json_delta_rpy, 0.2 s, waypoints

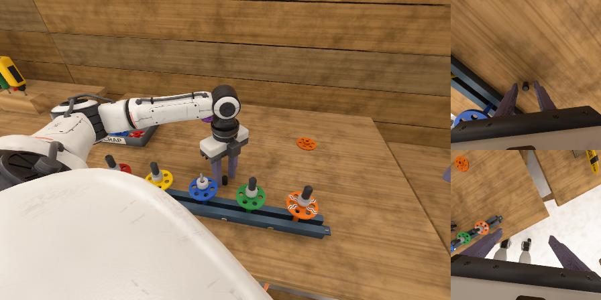R 504 -70 293, 0 0 -100, 0 -100 0, 128. L 398 378 25, -1 0 -100, 100 -2 -1, 44. Base. Head 49 42. Camera 125 63 515, 49 56 -67, 75 -66 0

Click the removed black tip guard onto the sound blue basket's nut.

{"right": {"position": {"x": -0.1, "y": -0.3, "z": 0.1}}, "left": {"position": {"x": 0.0, "y": 0.0, "z": -9.0}, "rotation": {"roll": 0.0, "pitch": -0.2, "yaw": 0.0}}}
